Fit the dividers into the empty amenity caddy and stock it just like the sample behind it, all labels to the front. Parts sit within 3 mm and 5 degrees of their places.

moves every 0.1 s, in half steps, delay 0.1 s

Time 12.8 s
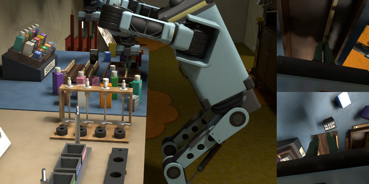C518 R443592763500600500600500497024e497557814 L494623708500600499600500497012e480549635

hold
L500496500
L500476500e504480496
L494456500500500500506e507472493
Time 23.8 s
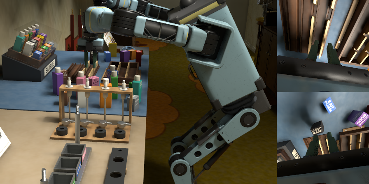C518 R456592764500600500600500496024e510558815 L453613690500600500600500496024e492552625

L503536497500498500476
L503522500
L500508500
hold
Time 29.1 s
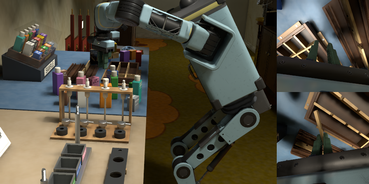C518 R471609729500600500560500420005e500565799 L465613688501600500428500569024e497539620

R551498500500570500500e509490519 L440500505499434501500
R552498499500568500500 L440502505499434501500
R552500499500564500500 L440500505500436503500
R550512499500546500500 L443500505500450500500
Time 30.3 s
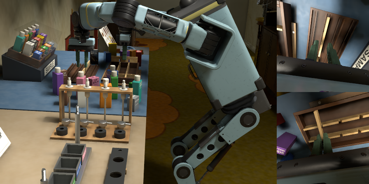C518 R490612729500600500495500400005e503566804 L443613690500600500400500504024e493543634

R496528501499500499500 L501534499
R499526499 L499534499
R500526500 L500530500
R501524501 L500522500
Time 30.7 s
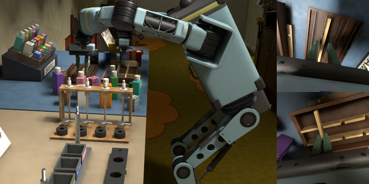C518 R489618730501600500495500400005e503569805 L443620690500600501400500504024e493546634

R500514500 L500512500
hold
hold
hold
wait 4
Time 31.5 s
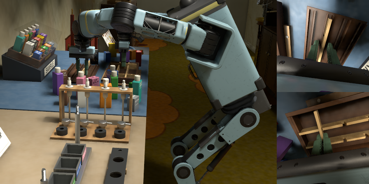C518 R489620730501600500495500400005e503571805 L443623690500600501400500504024e492547634

R500510500
R500518500499500501513e501502501 L499500499500500500476
R500514500
hold
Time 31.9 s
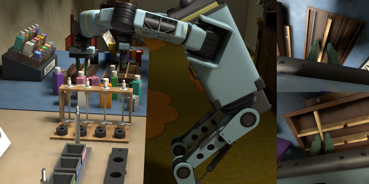C518 R489623730500600499495499400018e503571805 L443623689500600501400500504016e492547634

hold
hold
hold
R500496500 L500498500
R500476500 L501486499
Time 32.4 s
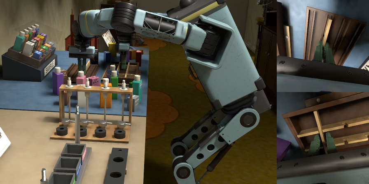C518 R489623730500600499495499400018e503571805 L443623689500600501400500504005e492547634

R497458503501504499506 L506472500500504500500
R482456522501520499500 L522458504500522500500
R462462539500536500500 L539452508500540500500
R450478549500552500500 L552458513500556500500
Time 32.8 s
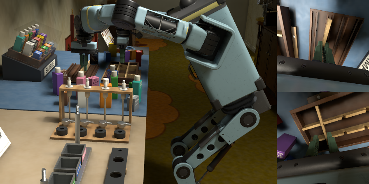C518 R487615733501600499485499401024e504568806 L446616690499600501401499515005e493544632

R446494548501564501500 L559470512499566499500
R439500543501570501500 L560480511499570499500
R434500534500570500500e504494504 L562488512500570500500e508486485
R431500518500568500500e494492490 L563492514500568500500e506488489
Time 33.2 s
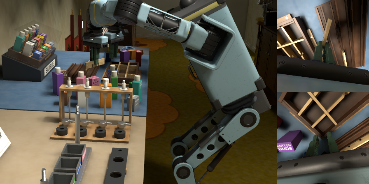C518 R474613743501600500440500420024e506567811 L459610693500600500421500561005e495539628

R429500501500568503500e483494472 L564494515499568499500e505492490
R430502484500568503500 L564498512499568499500e503496492
R432500469501568501500 L563498511500568497500e502498493
R439500458501566501500 L564498512500570497500
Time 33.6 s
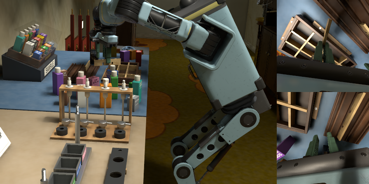C518 R459613742501600499408501461024e503565806 L474609696500600500463500593005e497537626

R441500451500564503500 L566498514500566500500
R448502453500548503500 L560512514500544500500
R457500461500528503500 L547520511501520499500
R476500476500512503500 L527516506
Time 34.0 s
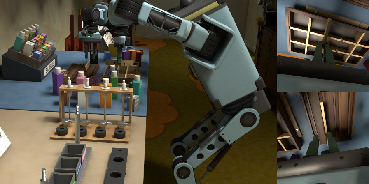C518 R447613732501600500400501502024e497565791 L487610699500600500502500600005e497537626

R492498491 L507506502
L500502500500500500500
R500500500 L500500500
R501504499 L500502500
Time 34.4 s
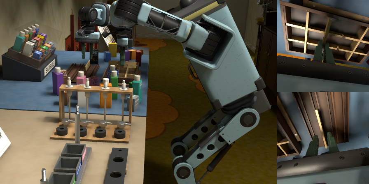C518 R445613730500600500400500505024e496565787 L489611700500600500504500600005e496538626

R501512499 L499512501
R503524500500500497500 L498524504
R503534500 L498528504
R500538500499498499500 L499528501
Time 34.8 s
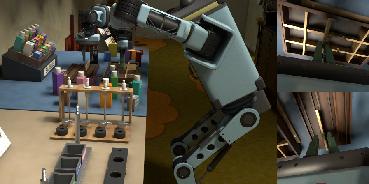C518 R445617730501600500400501505024e496566787 L489615700500600500504500600005e496539627

R500532500 L500526500
R500522500e500506500 L500524500
R501512499e499498499 L500514500
hold
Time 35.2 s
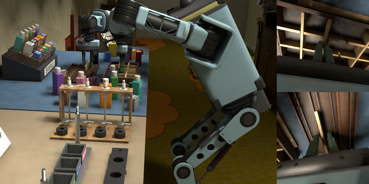C518 R445623730501600500400501504024e496570787 L489620700500600500504500600005e494542628

R500500500
hold
hold
hold
L500510500
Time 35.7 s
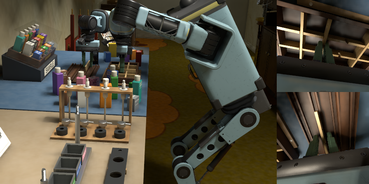C518 R445623730501600499400501504024e496569787 L489620700500600500504500600005e494543628

R500500500500500500476 L500518500500500500513
L500514500
hold
hold
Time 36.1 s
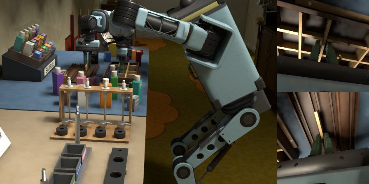C518 R445623730501600499400501504006e496569787 L488623700500600500504500600018e494544628

R500498500 L500496500
R500486500 L500476500e506484498
R504472499500498500500 L502456496500502500534e510474491
R522458491500480500500 L509452468500510500500e517474461
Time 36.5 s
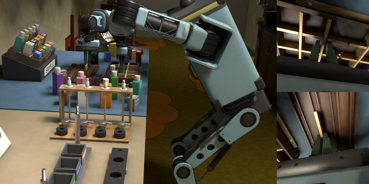C518 R445622730501600499400501504005e496569787 L489621700500600500504500600018e494543628

R541452485500460500500 L515458436500520500500e524478431
R552460483500444500500 L520472411500532500500e530492407
R558472481501434499500 L523486397500542500500e537502397
R559484480501430499500 L525494392499546499500e545512391
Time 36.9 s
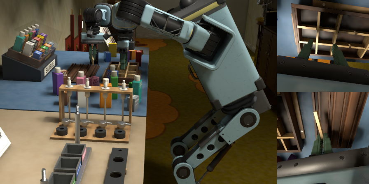C518 R451614728501600499401500483005e497565790 L491612691500600500515500599052e499539614

R561488478499430499500 L525492392499546499500e555516393
R562492480500432497500 L524492394499546499500e563520396
R563496481501432499500 L524492394499546499500e573524398
R562498480500430500500 L524494391500546500500e585530403
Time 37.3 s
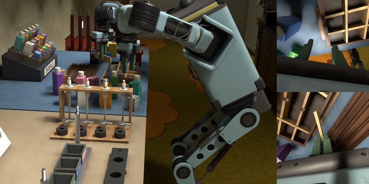C518 R464610724501600499423500436005e498564792 L497610668500600500548500588052e512542590

R562498480501430499500 L524496394500542500500
R565496480501430499500 L521498412499530499500
R566498479501436499500 L514498434497516500500
R556512482500458500500 L506498465
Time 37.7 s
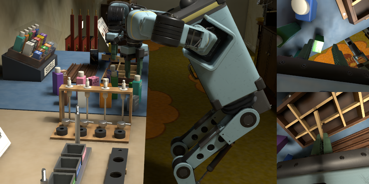C518 R478609719500600500468500405005e498564792 L503609644500600501573500568052e531550571

R543522486500480500500
R525518492
hold
R500500500499500499500
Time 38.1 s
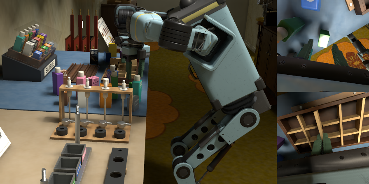C518 R490612715500600500495500400005e497566791 L504609638500600500576500565052e535552568

hold
R499500501500500500500
hold
R500500500
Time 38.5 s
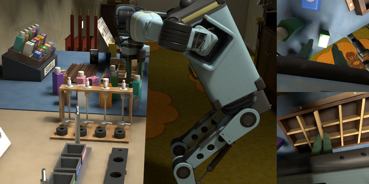C518 R490612715500600500495500400005e497566791 L504609638500600500576500565052e535552568

R500504500 L501508499
R497514500 L504520499
R497524500e500506500 L504530499501500499500
R497526500 L500538500
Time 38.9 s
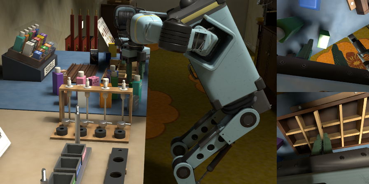C518 R489614715500600500495500400005e497567791 L505612638500600500576500565052e535553568

R500526500 L500540500
R500526500 L500532500
R500520500 L500518500
L500508500
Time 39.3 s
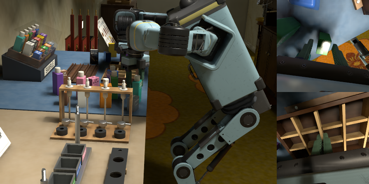C518 R489619715500600500495500400005e497569791 L504619638500600500576500565052e534556568

R500502500
hold
hold
R500510500
R500518500499500499513 L500500500500500500471
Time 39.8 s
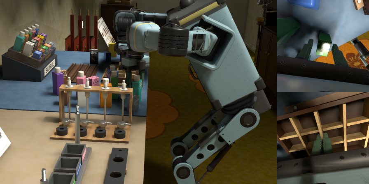C518 R489621715500600500495500400005e497570791 L505620638500600500576500565052e534556568

Le501492499
R500504500
R500500500
hold
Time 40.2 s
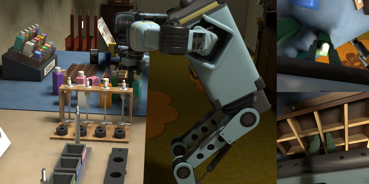C518 R489623715501600499495499400018e498571792 L504620638500600500576500565029e534555568

hold
R500496500 L501496499500500500494
R500476500 L500478500
R498456504501502501534 L500460506500502500500
R491448526501510501500 L498450528500506500500
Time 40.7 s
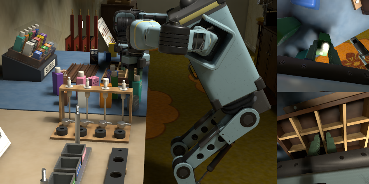C518 R489619715500600499495499400018e497570792 L505617638500600500576500565029e535555568

R483450553500522500500 L498448555500514500500
R474460576500538500500 L495458579500524500500e436450557
R469470589500550500500 L494470593500530500500e426446576
R467474593500556500500 L497480599500534500500
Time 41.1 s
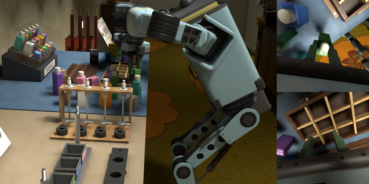C518 R485610728500600500473500404052e501565800 L504607651500600500584500554029e525547575

R467476593500556500500e541484568 L497486602500536500500
R466478594500556500500 L497494602501536499500
R466480594500558500500 L497498602501536499500e442482597
R467492596500558500500 L495500600501536501500e450486600
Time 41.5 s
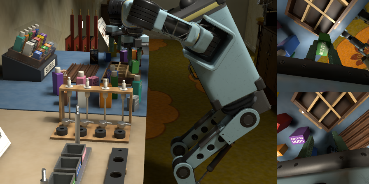C518 R478605747500600500439500421052e510562816 L503604671500600499595500532029e509539596

R467508596500556500500 L494500602501534501500e456494598
R467520593501552501500 L495504600501532499500e463500600
R466524589501548501500 L495506597500530500500
R474522574500534500500 L498510579501520501500
